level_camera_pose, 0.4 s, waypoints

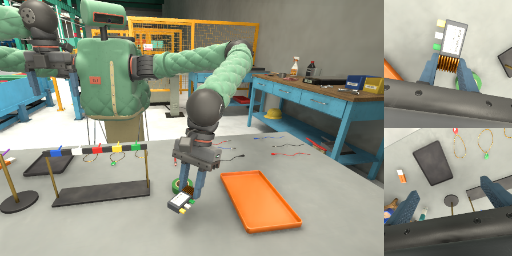R -430 133 629, 0 100 0, 100 0 5, 110. L 1 325 403, -15 97 -21, -81 0 58, 33. Camera 1209, 1 37 93, 100 -2 0
R392533407500600500600500505110 L500581351485597479419500558033

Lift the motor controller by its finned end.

L505577364497597474401500511000
